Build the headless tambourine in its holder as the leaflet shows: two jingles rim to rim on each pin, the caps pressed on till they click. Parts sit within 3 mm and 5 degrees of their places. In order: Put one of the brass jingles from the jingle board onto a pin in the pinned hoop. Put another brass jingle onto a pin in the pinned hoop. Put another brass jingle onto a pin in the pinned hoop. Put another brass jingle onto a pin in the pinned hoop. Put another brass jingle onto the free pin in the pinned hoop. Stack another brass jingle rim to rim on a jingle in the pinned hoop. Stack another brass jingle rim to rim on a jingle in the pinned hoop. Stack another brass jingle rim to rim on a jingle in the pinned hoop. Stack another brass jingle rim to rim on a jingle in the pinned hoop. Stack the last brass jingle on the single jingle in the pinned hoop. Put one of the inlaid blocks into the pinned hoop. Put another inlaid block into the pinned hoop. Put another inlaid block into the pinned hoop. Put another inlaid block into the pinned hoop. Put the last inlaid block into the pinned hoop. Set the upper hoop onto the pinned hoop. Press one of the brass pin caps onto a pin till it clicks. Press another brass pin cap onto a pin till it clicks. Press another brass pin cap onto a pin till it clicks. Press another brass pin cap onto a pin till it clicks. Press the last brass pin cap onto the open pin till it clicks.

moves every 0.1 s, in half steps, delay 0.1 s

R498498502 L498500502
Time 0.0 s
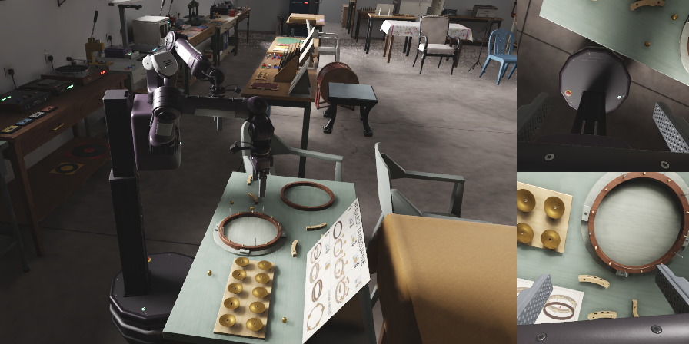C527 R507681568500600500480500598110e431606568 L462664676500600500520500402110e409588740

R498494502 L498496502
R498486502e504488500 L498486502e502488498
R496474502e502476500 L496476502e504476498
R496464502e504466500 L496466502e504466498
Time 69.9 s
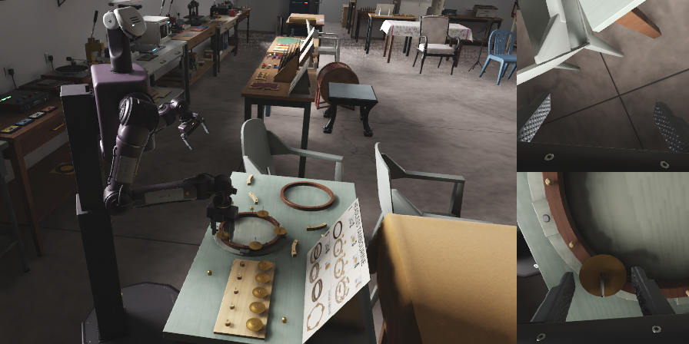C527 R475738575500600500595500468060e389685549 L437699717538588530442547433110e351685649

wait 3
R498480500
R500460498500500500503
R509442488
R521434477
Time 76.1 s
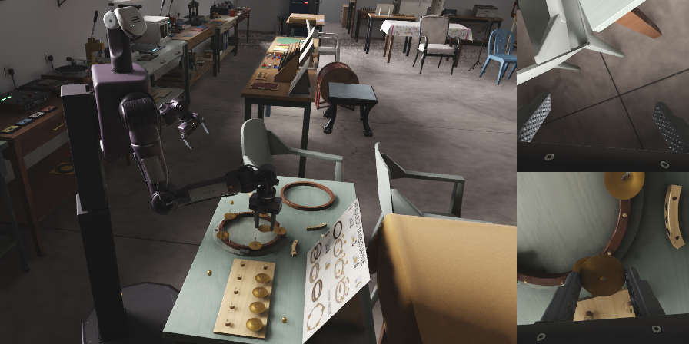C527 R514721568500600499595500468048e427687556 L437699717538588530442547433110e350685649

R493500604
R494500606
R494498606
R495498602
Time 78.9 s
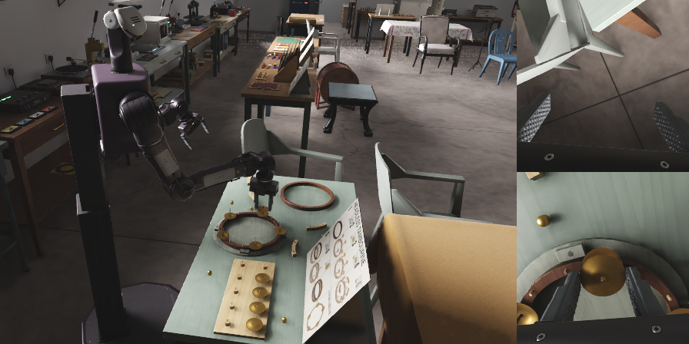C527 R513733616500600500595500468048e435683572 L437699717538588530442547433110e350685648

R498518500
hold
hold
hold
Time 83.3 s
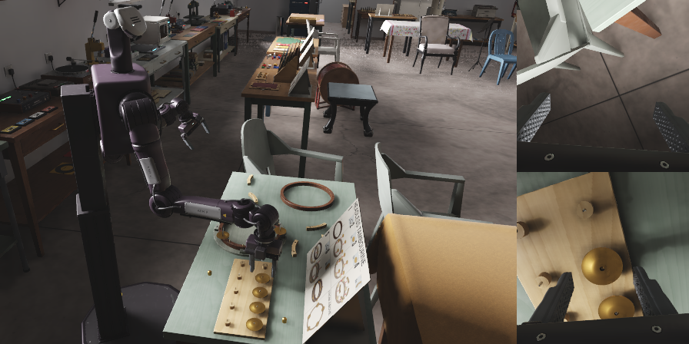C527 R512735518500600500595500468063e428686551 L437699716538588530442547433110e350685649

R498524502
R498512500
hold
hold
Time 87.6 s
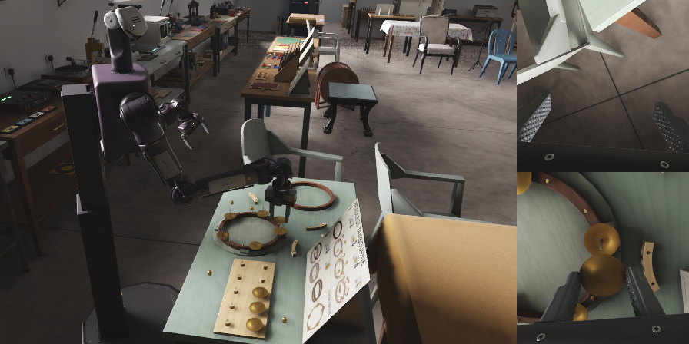C527 R528722581500600500595500468048e441682561 L437699717538588530442547433110e350685648

hold
hold
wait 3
R498500498
hold
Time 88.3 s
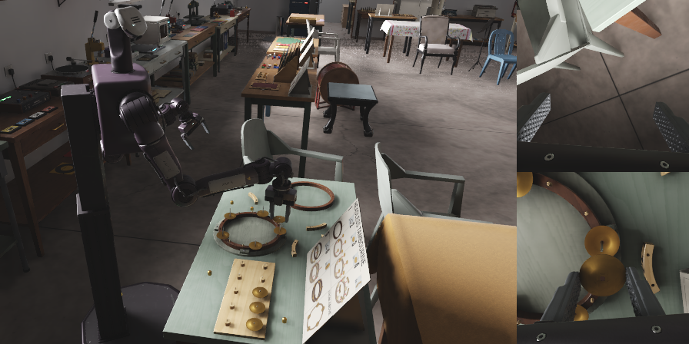C527 R528721581500600500595500468048e442682562 L437699717538588530442547433110e350685648

hold
R498498500
R500504506
R503512518
R507520522
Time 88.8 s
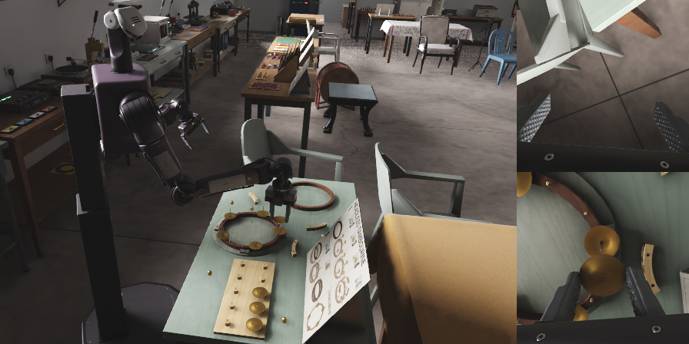C527 R528722581500600500595500468048e442682562 L437699717538588530442547433110e350685648

R505524518
R501522510
R498520504
R498522500
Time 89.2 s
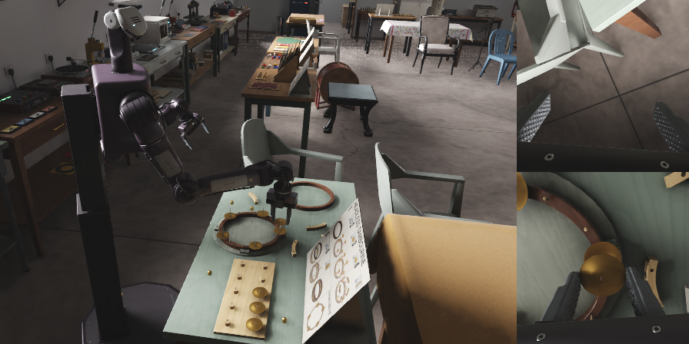C527 R530727585500600500595500468048e443681565 L437699717538588530442547433110e350685648

R498530500
R498532500
R498532500
R498524500
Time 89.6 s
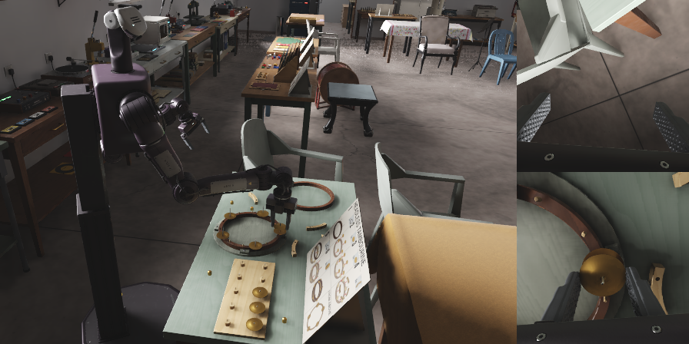C527 R530734585500600500595500468048e442681566 L437699717538588530442547433110e350685648

hold
R498500498
hold
hold
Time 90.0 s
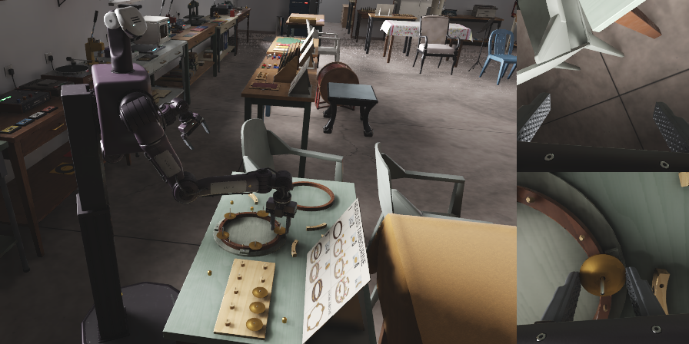C527 R530737585500600500595500468048e442681567 L437699717538588530442547433110e350685648

R498498500500500500512
hold
hold
hold
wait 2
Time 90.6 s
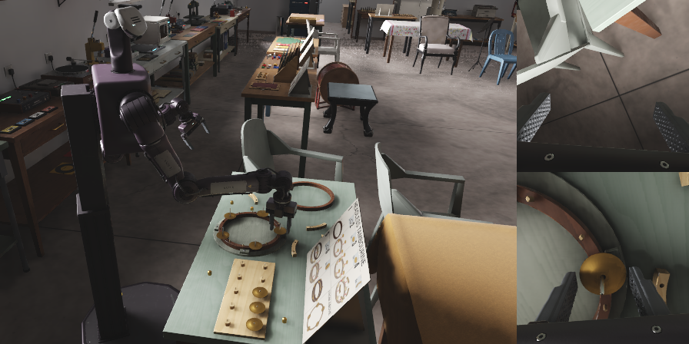C527 R530737585500600500595500468060e442681567 L437699717538588530442547433110e350685648

hold
hold
R498478500500500500503
R496456496
R493440480
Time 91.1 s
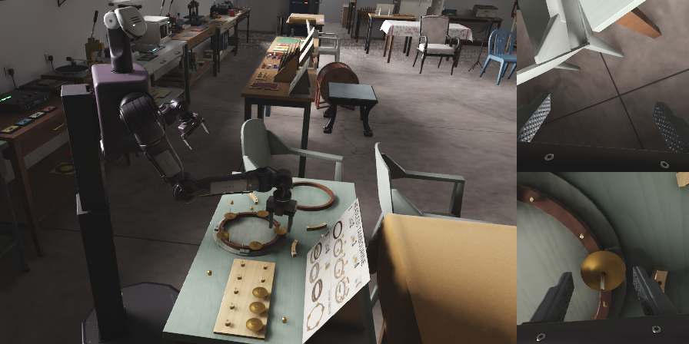C527 R530734585500600500595500468063e442681566 L437699717538588530442547433110e350685648

R490436459
R485448435e487508473
R478468415e477512475
R475484401
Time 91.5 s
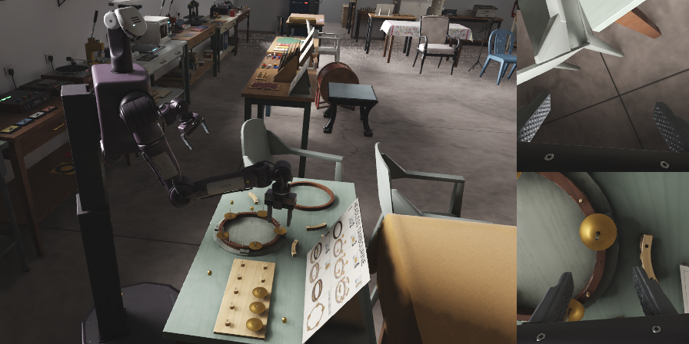C527 R527722574500600500595500468063e440683561 L437699717538588529442547433110e350685648

R475494399
R475500399
R475500399
R475498397
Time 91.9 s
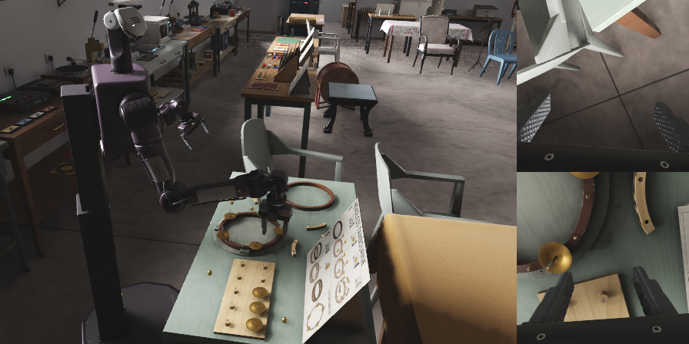C527 R522721551500600500595500468063e434685556 L437699717538588530442547433110e350685648

R475498397
R475498399
R475500401
R475502403
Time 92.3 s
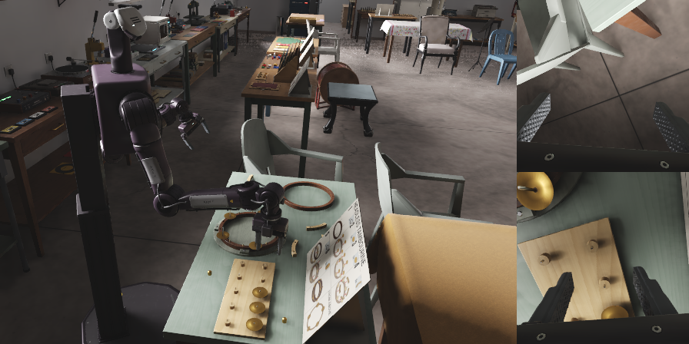C527 R517721529500600501595500468063e431685551 L437699716538588530442547433110e350685648

R477506403
R479514409
R480522419
R485526443
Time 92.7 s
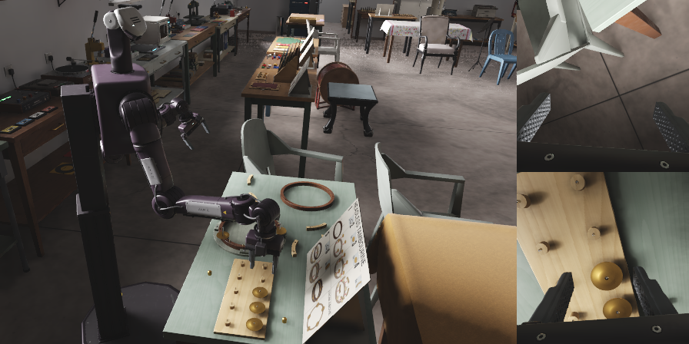C527 R512724508500600501595500468063e432685547 L437699716538588530442547433110e351685648

R492526470
R495516490
hold
hold
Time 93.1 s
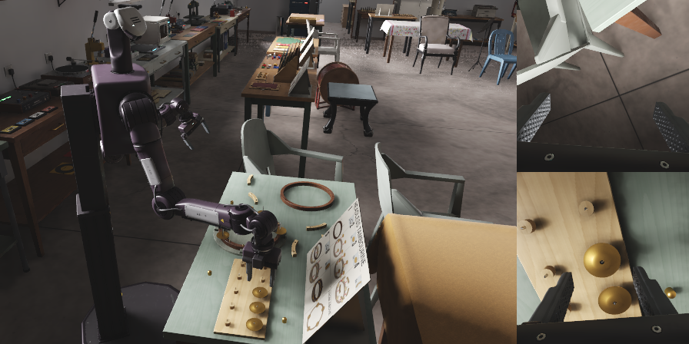C527 R510729501500600500595500469063e432684545 L437699716538588530442547433110e351685648

hold
hold
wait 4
R498510502
R498524502
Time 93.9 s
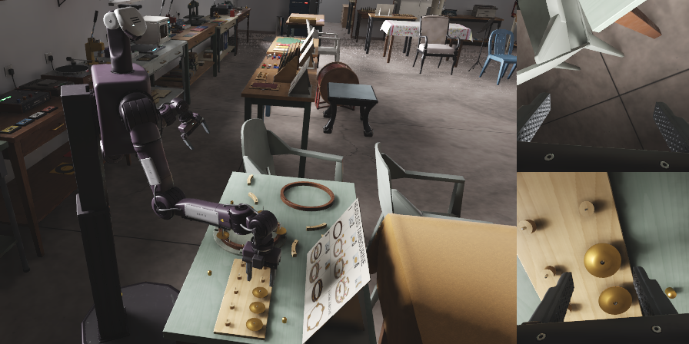C527 R510729501500600500595500468063e432684545 L437699716538588530442547433110e351685649

R498534502
R498538502
R498534502
R498524502
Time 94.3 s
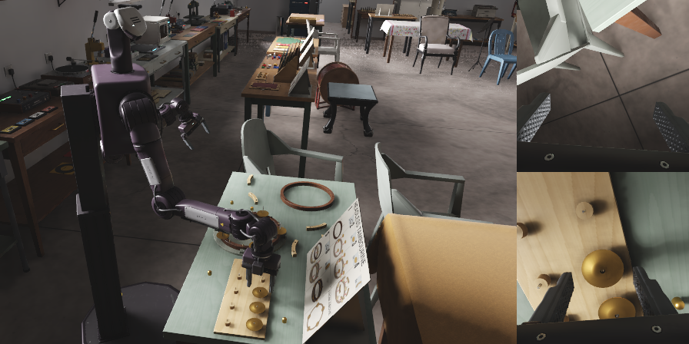C527 R510736502500600500595500468063e432685546 L437699716538588530442547433110e351685649

R498512500
hold
hold
R498496502500500500460
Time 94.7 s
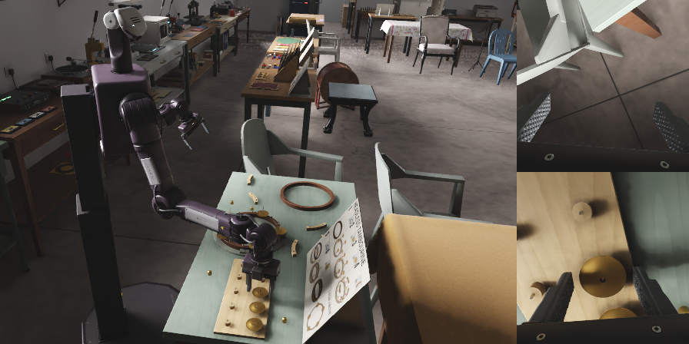C527 R510740502500600500595500468063e432685547 L437699716538588530442547433110e351685648

R498496502500500500460
R498498500500500498460
R498498500
R498498502500500500460
R498498502500500500490
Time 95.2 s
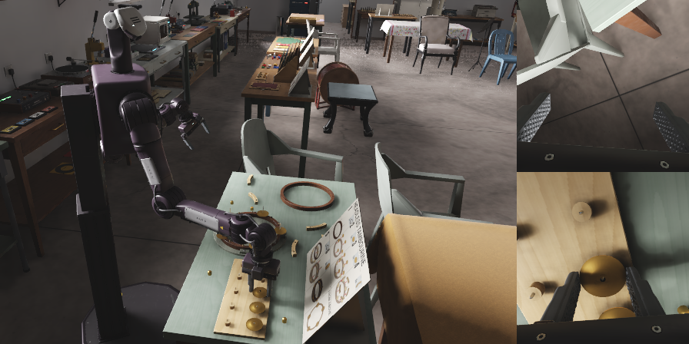C527 R510740502501600500595500468048e432685547 L437699716538588530442547433110e351685649

R498498502500500500490
R498498500500500500490
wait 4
R496476502
R496454504
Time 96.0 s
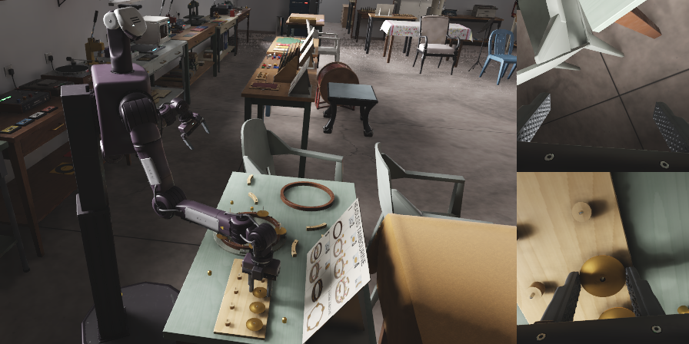C527 R510740501500600500595500468048e432685547 L437699716538588530442547433110e351685649

R495434516
R494426534
R491438562
R487458585
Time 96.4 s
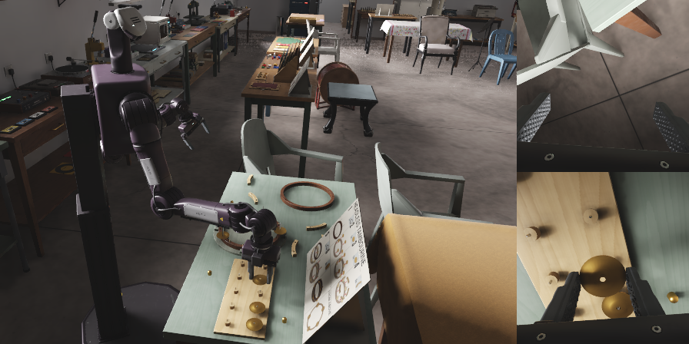C527 R510727505501600500595500468048e430685547 L437699716538588530442547433110e351685649

R485478599e469510526
R485492603e469508526
R486498607e469508520
R486500607500500500500e471506515
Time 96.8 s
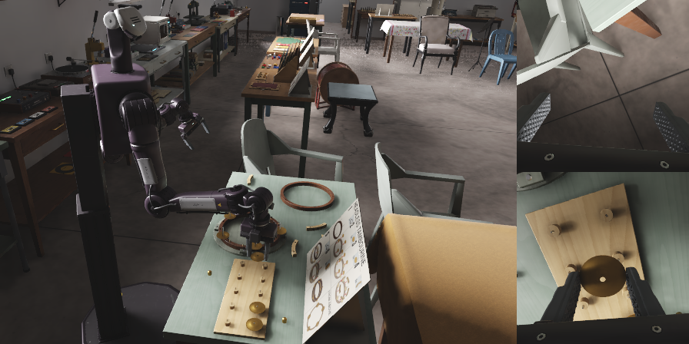C527 R508721526500600500595500468048e423687552 L437699717538588530442547433110e350685649

R484500605e475504513
R485500597
R490498576
R491498550
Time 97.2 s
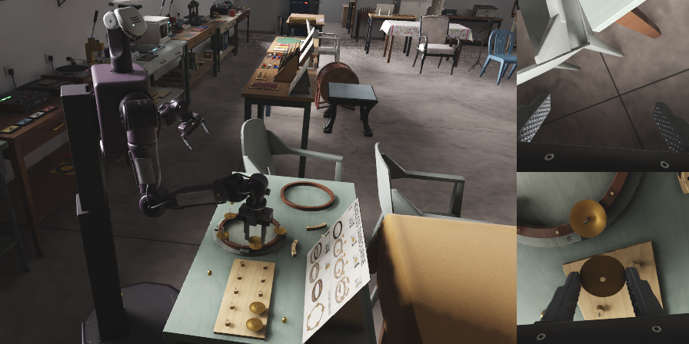C527 R505721549500600499595500468048e417688554 L437699717538588530442547433110e350685649

R495500524
hold
hold
hold
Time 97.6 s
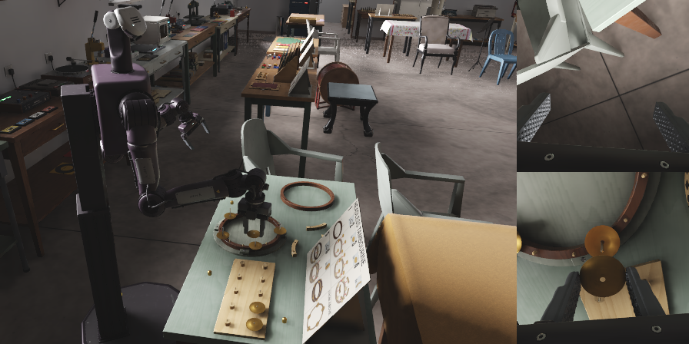C527 R504722556500600500595500468048e417688554 L437699717538588530442547433110e350685649

hold
hold
R503506512
R507516524
R505522522
